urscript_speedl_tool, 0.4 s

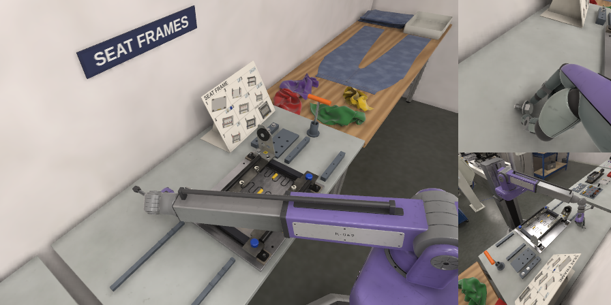R -324 979 772, -45 88 18, 54 10 84, 6, tips 15 30 122, 15 65 122, 6 36 87, -8 32 78, -19 32 70. Base. Camera 999, -3 68 74, 100 4 0

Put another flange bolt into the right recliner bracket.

speedl(in_tool([0.000, 0.000, 0.000, 0.00, 0.00, 0.00]), a=5)
rq_move(255)
set_thumb([0.000, 0.004, 0.000])
set_index([0.000, 0.006, 0.001])
set_middle([0.000, 0.000, 0.000])
set_ring([0.000, 0.000, 0.000])
set_little([0.000, 0.000, 0.000])
set_base([0.000, 0.000, 0.000])
